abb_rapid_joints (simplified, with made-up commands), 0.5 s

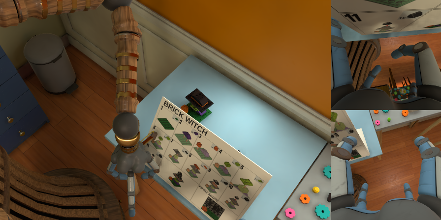R joints 25 16 0 122 18 -112 101, 645 -418 236, 49 9 -87, -36 -89 -29, 195, tips 0 -110 179, 109 0 179, 0 109 179, -109 0 179. L joints 26 75 -125 118 58 -54 -88, 419 -46 35, -5 -24 -97, 98 -20 0, 48, tips 0 34 163, 144 0 160, 0 -34 163, -146 0 158. Torso joints 423. Base. Camera 460 -470 1198, 10 50 -86, 97 -22 -2
T_ROB_R: MoveAbsJ [25.1,16.1,0.4,122.3,18.5,-112.5,101.1], v10, fine, tool0;
T_ROB_R: g_MoveTo 195.4;
T_ROB_R: Set_thumb [0.0,-109.6,178.9];
T_ROB_R: Set_index [109.4,0.0,179.0];
T_ROB_R: Set_middle [0.0,109.4,179.0];
T_ROB_R: Set_ring [-109.4,0.0,179.0];
T_ROB_L: MoveAbsJ [25.6,75.4,-125.2,117.8,57.9,-53.9,-88.1], v10, fine, tool0;
T_ROB_L: g_MoveTo 47.6;
T_ROB_L: Set_thumb [0.0,33.5,162.8];
T_ROB_L: Set_index [143.5,0.4,159.8];
T_ROB_L: Set_middle [-0.3,-33.7,162.9];
T_ROB_L: Set_ring [-145.6,0.0,157.8];
Set_torso [423.5];
Set_base [0.0,0.0,0.0];

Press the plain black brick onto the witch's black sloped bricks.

T_ROB_R: MoveAbsJ [25.1,16.1,0.4,122.2,18.5,-112.4,101.1], v10, fine, tool0;
T_ROB_L: MoveAbsJ [28.6,75.8,-127.2,121.2,55.5,-53.9,-87.1], v60, fine, tool0;
T_ROB_L: g_MoveTo 48.1;
T_ROB_L: Set_thumb [0.0,33.7,162.9];
T_ROB_L: Set_index [146.1,0.4,157.4];
T_ROB_L: Set_middle [-0.3,-34.3,162.6];
T_ROB_L: Set_ring [-146.1,0.0,158.2];
